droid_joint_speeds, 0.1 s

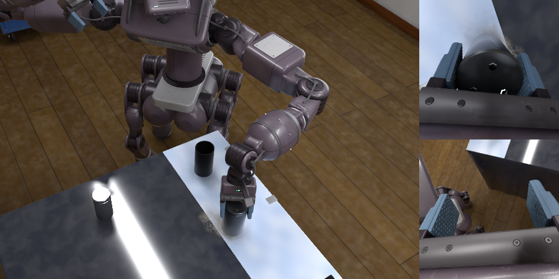R joints 61 95 44 144 -50 66 12, 470 -180 390, 26 77 -58, 94 -33 -1, 94. L joints 103 84 -54 91 72 -74 -132, 859 391 99, 36 8 -93, 22 -98 0, 66. Torso joints 27. Camera 1613 441 1171, -68 -13 -72, -24 97 5

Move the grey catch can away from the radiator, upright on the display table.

[0.00, 0.01, -0.02, 0.00, -0.01, -0.01, -0.01, 0.00, 0.13, 0.03, 0.07, -0.01, 0.08, -0.19, -0.06, 0.40, 0.000]
